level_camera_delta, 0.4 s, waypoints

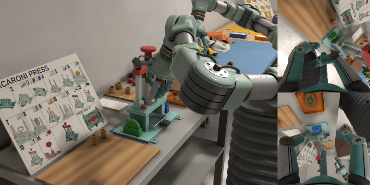R 210 391 1416, -22 90 -38, 38 -28 -88, 77, tips 0 -47 147, 40 23 146, -40 23 146. L 35 402 998, -34 90 26, -71 -43 56, 31, tips 0 -28 102, 18 -11 147, -18 -10 146. Base. Camera 620, 0 37 93, 100 0 0

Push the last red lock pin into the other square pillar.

done
